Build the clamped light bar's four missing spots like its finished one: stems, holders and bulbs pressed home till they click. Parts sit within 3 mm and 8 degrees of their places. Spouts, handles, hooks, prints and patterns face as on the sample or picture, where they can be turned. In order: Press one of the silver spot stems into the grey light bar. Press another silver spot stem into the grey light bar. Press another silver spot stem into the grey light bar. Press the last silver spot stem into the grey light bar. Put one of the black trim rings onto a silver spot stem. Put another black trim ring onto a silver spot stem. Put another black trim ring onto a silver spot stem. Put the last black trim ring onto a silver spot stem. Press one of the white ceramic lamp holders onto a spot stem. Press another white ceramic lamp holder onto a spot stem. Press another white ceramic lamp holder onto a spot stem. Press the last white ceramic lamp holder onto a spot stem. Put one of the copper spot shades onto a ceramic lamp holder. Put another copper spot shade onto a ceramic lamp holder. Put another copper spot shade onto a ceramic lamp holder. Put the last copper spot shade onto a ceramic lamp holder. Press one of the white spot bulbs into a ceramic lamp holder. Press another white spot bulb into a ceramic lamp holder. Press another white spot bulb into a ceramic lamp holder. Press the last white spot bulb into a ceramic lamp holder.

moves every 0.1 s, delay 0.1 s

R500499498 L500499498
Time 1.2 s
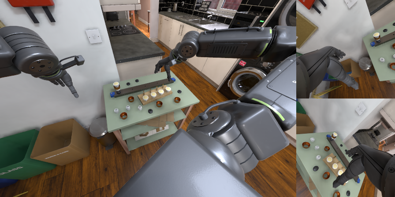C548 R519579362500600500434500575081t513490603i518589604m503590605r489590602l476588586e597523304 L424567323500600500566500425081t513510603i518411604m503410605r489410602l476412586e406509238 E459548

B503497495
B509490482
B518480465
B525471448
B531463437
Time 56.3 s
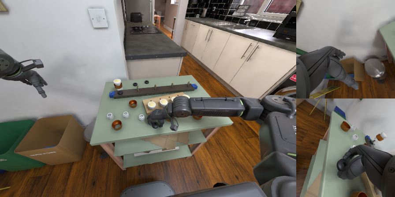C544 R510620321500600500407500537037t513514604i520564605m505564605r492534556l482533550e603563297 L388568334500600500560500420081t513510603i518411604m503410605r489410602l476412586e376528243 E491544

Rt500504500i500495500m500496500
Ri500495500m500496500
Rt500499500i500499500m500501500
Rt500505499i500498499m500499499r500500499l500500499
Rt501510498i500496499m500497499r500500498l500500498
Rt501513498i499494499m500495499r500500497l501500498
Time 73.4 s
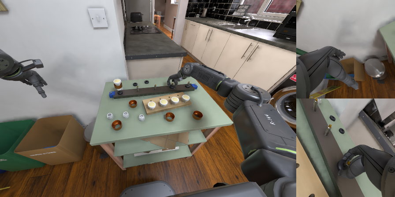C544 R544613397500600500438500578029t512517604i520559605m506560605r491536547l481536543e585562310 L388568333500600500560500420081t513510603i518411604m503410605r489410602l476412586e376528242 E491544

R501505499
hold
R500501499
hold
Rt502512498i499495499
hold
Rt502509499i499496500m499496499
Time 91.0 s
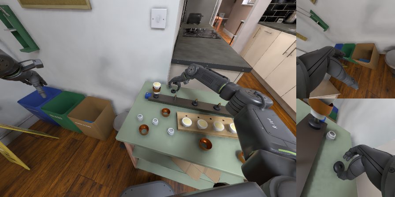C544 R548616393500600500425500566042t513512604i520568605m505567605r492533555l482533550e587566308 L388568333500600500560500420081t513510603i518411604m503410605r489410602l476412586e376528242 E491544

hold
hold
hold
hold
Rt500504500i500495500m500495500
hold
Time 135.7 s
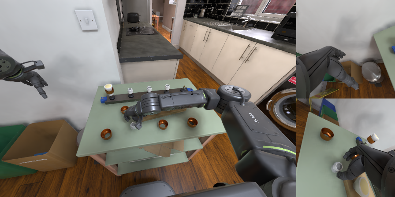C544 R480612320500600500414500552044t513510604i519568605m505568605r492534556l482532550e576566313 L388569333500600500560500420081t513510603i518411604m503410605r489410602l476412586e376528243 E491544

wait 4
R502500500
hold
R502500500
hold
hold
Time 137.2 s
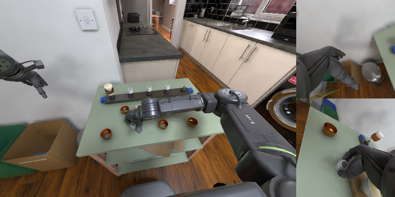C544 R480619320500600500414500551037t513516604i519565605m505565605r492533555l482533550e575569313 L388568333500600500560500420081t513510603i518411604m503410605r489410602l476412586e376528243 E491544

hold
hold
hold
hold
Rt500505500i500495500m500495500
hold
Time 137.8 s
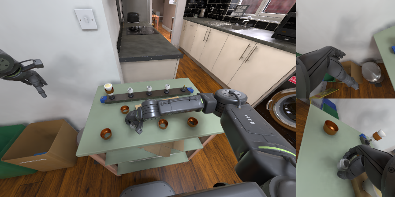C544 R480620320500600500414500551040t513513604i519565605m505566605r492534556l482533550e575570313 L388568333500600500560500420081t513510603i518411604m503410605r489410602l476412586e376528243 E491544

Rt500505500m500495500
Rt500504500i500495500m500495500
Rt500504500m500495500
Rt500499500i501500500m500495500
Rt501510498i500496499m500496499r500500499l501500499
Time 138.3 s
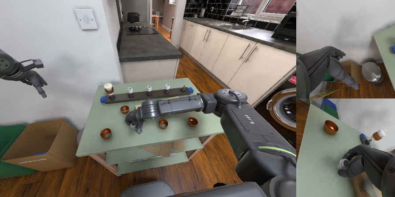C544 R480620320500600500414500551028t513518605i520559605m505559606r492534556l482533550e575570313 L388568333500600500560500420081t513510603i518411604m503410605r489410602l476412586e376528243 E491544

Rt502522494i499491498m499492497r500500497l501500498
Rt502523493i499490497m499492496
Rt501520494l500500498
R501496499t501520494i499488497m500490496r500500498l500500498
R501490499r500500498
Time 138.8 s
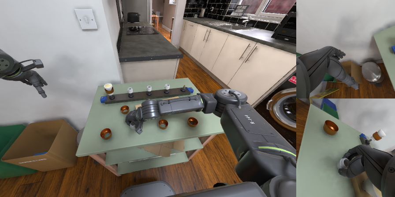C544 R480620320500600500414500551025t513521604i520559605m505558605r492534553l482533548e575570313 L388568333500600500560500420081t513510603i518411604m503410605r489410602l476412586e376528243 E491544

R501480500r500500498l501500498
R501469500
R507459505500501501500i498489497r500500498l500500498
R519454515
R533456526500501500500
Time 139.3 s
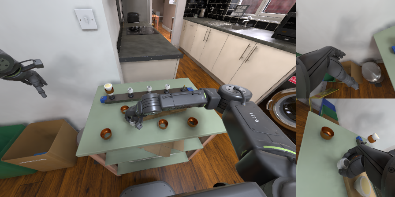C544 R481610321500600500415500552025t512521604i520558605m505558605r492534550l482533545e576565313 L388568333500600500560500420081t513510603i518411604m503410605r489410602l476412586e376528243 E491544

R544464535500501500500t503523493i498487497m500489496r500501498l500501498
R550473540500502500500t503526491i498486496m500487495
R553480543t503528489i498484495m500486494e539487479
R554485544500502500500m500486495r500501499l500501499
R555488544
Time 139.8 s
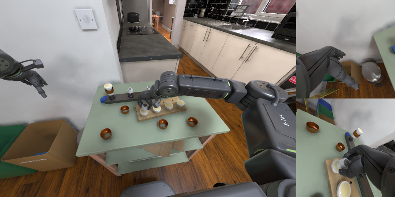C544 R498597336500600500416500554024t512521604i521558605m505558605r492534548l482534543e590557307 L388568333500600500560500420081t513510603i518411604m503410605r489410602l476412586e376528243 E491544

R555491544500502500500
R556493545
R556495545500502500500t504528489r499501499
R556496545500502499500
R555497545501502499500
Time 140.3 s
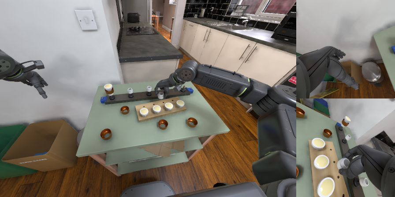C544 R521595354499600499417500555024t512521604i521558605m506558605r492536547l482535542e601557300 L388568333500600500560500420081t513510603i518411604m503410605r489410602l476412586e375528243 E491544

R555499545
R555501544501502500500
R556503544e497501503
R555504544501502500500e492500508
R555506545501502499500
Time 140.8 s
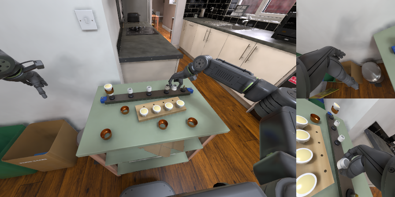C544 R543595372499600499418500557024t512521604i521558605m506558605r491536547l482535542e603557298 L388568333500600500560500420081t513510603i518411604m503410605r489410602l476412586e375528242 E491544

R551509542t505528489i497484495
R545512537500502499500
R535514528
R524515519
R514513511
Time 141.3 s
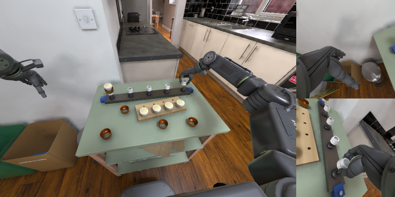C544 R562598388499600499419500559024t514521604i520558605m506557605r491536547l482535542e596558303 L388567333500600500560500420081t513510603i518411604m503410605r489410602l476412586e376528242 E491544

R507508505
Rt503525491i498486496m499488495
Rt502520494i498488497m499490496
hold
hold
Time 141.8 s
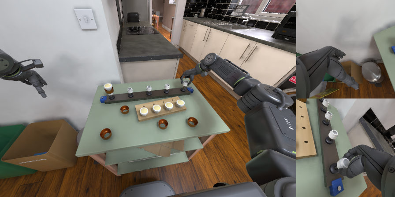C544 R565601390500600499419500559025t514521604i520559605m505557605r491536547l482535542e593559305 L388567333500600500560500420081t513510603i518411604m503410605r489410602l476412586e376528242 E491544

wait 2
R499499498
hold
R499499498
hold
Rt500520494m500491497
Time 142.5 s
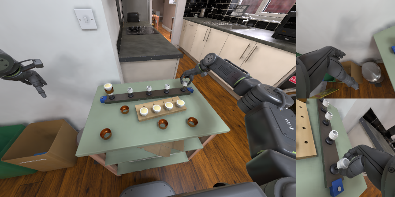C544 R565601390500600500419500559025t514520604i520558605m505557605r491536547l482535542e593559305 L388567333500600500560500420081t513510603i518411604m503410605r489410602l476412586e376528242 E491544

R500499499
hold
R500500499501500501500
R501501500501500502500
R502503500501500503500
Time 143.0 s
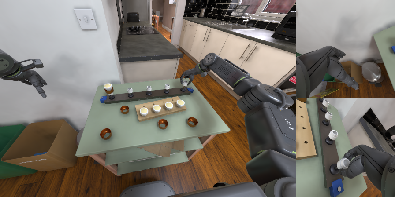C544 R565601390499600500419500559025t513520604i520558605m505557605r491536547l482535542e593559305 L388567333500600500560500420081t513510603i518411604m503410605r489410602l476412586e376528242 E491544

R502504500
R501506499
R500506499
R500506499
R500507499
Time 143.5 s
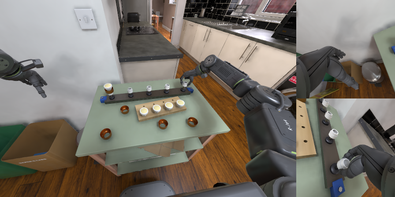C544 R565603391497600501419497559025t513521604i520558605m505557605r491536547l482535542e593561305 L388567333500600500560500420081t513510603i518411604m503410605r489410602l476412586e376528242 E491544

R500508499t503523493i498487496m500489496
R500509499t503526491i498485495m500488495
R500510499t503528489i498484495m499487494
R500511499m499487495
R501512499
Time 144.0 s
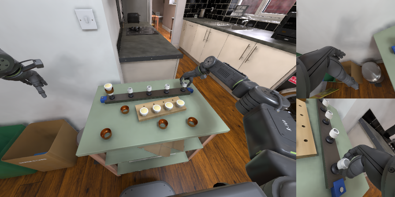C544 R565605391497600501420497559024t512520604i520557605m505556604r491536547l482535542e593562306 L388568334500600500560500420081t513510603i518411604m503410605r489410602l476412586e376528243 E491544

Rt504528490
hold
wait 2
R501504500t503521494i499489497m500492497
R501500500t501506499i500497499m500497499
R500499500t500499500i500501500m500501500
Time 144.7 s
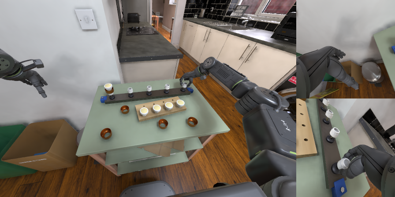C544 R565605391497600501419497559024t512520604i520558605m504556604r491536547l482535542e593562306 L388568334500600500560500420081t513510603i518411604m503410605r489410602l476412586e376528243 E491544

Rt500499500m500501500
Rt500499500i499502500m500502500
Rt500499500i500502500m500503500
Rt500494499i500506500m500507500r500500501l500500501
R500499498t500488500i500512501m500512501r500499503l500499503
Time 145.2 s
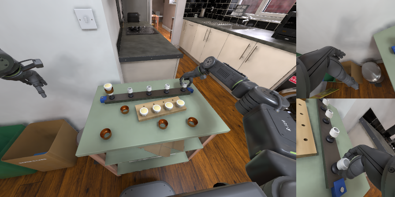C544 R565605391497600500419497559030t512517604i520561605m504560604r491536547l482535542e593562305 L388567333500600500560500420081t513510603i518411604m503410605r489410602l476412586e376528242 E491544

Rt500485500i500516500m501516501r500498506l501498505
Rt500490501i500510500r500500504l500499503
Rr500500502l501498503
Ri500501500r500500502l501499502
R500495499l501499502
R500488499
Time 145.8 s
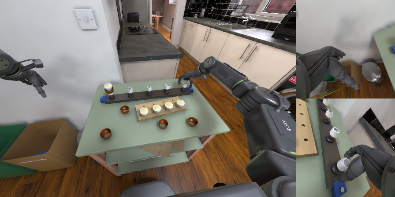C544 R565605390497600500419497559061t512502605i520576605m505576605r491535552l482532548e593562305 L388567333500600500560500420081t513510603i518411604m503410605r489410602l476412586e376528242 E491544

R500480494500498500500r500500502l500500501
R499474484500494500500e511489493
R499476470500489499500e521490486
R498482457500483499500l500500501e528493478
R498489448500479499500e530497475
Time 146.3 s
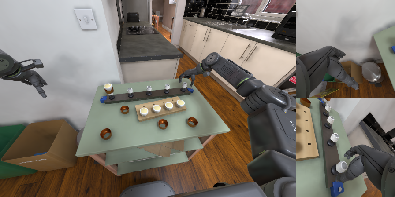C544 R564599387497600500417498555062t512502605i520576605m505577605r491534555l482532549e597559302 L388568333500600500560500420081t513510603i518411604m503410605r489410602l476412586e376528242 E491544

R497494444500477500500e529499474
R497498442500476500500
R496500442500476500500
R496503441499476500500
R496504441499476500500
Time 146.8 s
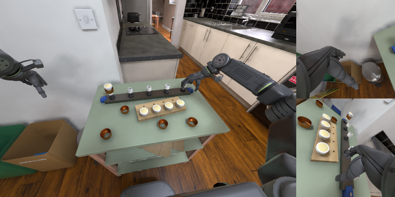C544 R563596366499600501404498528062t512502605i520576605m505577605r491534555l482532550e609558291 L388568333500600500560500420081t513510603i518411604m503410605r489410602l476412586e375528242 E491544

R496507442499476500500
R496509442499476500500
R496512442499476499500
R496516442500476499500
R497521446500478499500
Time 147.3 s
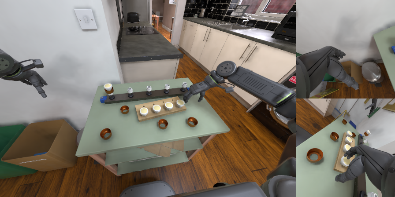C544 R561599343499600501400499495062t512502605i520576605m505577605r491534555l482532550e617559280 L388567334500600500560500420081t513510603i518411604m503410605r489410602l476412586e375528243 E491544

R498525452499481500500
R498526464499485500500
R499525476499490500500
R499519487
R499512494
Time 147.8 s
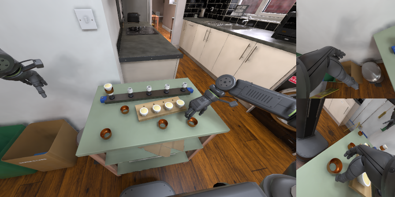C544 R560608325500600501405500470062t512502605i520576605m505577605r491534555l482532550e621559273 L388567334500600500560500420081t513510603i518411604m503410605r489410602l476412586e375528243 E491544

hold
R500501499
hold
hold
R501508499t501499500
R501515499t501507500i500496500m500496499l501501499
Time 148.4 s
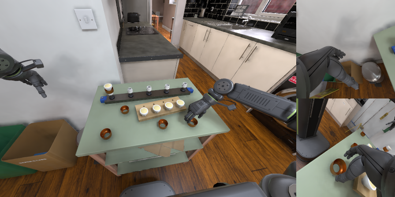C544 R560611324500600500405500469062t512502605i520576605m505577605r491534555l482532550e621560272 L388568334500600500560500420081t513510603i518411604m503410605r489410602l476412586e376528243 E491544

R501519499500499500500t501500500i500499500m500498500l501500500
R501517499t500505500i500497500m500497500
R500511499t500499499i500501500m500501500
hold
Rt500498500i500501500m500501500
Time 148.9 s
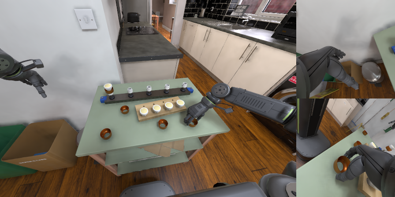C544 R560617324500600500405500468055t513506605i520573605m505574605r491534555l482532550e620561273 L388568334500600500560500420081t513510603i518411604m503410605r489410602l476412586e375528243 E491544

hold
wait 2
Rt500504500i500495500m500495500
hold
Rt500504500m500495500
Rt500504500i500495500m500495500
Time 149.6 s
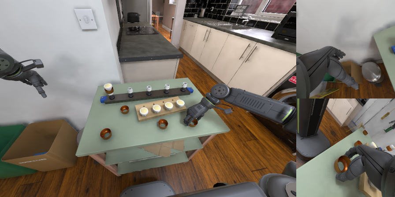C544 R560618324500600500405500468052t513506605i520571605m505571605r491534555l482532550e620562273 L388568334500600500560500420081t513510603i518411604m503410605r489410602l476412586e375528243 E491544

Rt500504500i500495500m500495500
Rt500499500i500495500m500495500
Rt500503500i500499500m500499500
Rt500510499i500498499m500498499r500500498l500500498
Rt501515499i499497500m500497499
